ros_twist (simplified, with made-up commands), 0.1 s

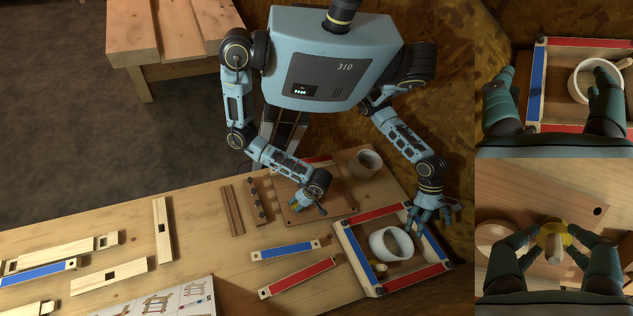R 308 61 53, 0 0 -100, 59 -81 0, 37, tips 19 -27 130, 19 27 131, -19 27 131, -19 -27 131. L 379 481 154, 65 28 -71, 39 -92 0, 112, tips 19 66 131, 19 -66 131, -19 -66 131, -19 66 131. Base. Camera 615 -203 906, -50 -1 -86, -8 100 4

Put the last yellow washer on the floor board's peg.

right_twist: {linear: {x: 0.001, y: -0.003, z: -0.033}, angular: {x: 0.00, y: 0.00, z: 0.00}}
right_gripper: {position: 0.022}
right_thumb: {thumb_x: 0.000, thumb_y: 0.000, thumb_z: 0.000}
right_index: {index_x: 0.000, index_y: 0.000, index_z: 0.000}
right_middle: {middle_x: 0.000, middle_y: 0.000, middle_z: 0.000}
right_ring: {ring_x: 0.000, ring_y: 0.000, ring_z: 0.000}
left_twist: {linear: {x: 0.000, y: 0.000, z: 0.000}, angular: {x: 0.00, y: 0.00, z: 0.00}}
left_gripper: {position: 0.112}
left_thumb: {thumb_x: 0.000, thumb_y: 0.000, thumb_z: 0.000}
left_index: {index_x: 0.000, index_y: 0.000, index_z: 0.000}
left_middle: {middle_x: 0.000, middle_y: 0.000, middle_z: 0.000}
left_ring: {ring_x: 0.000, ring_y: 0.000, ring_z: 0.000}
cmd_vel: {linear: {x: 0.000, y: 0.000}, angular: {z: 0.00}}
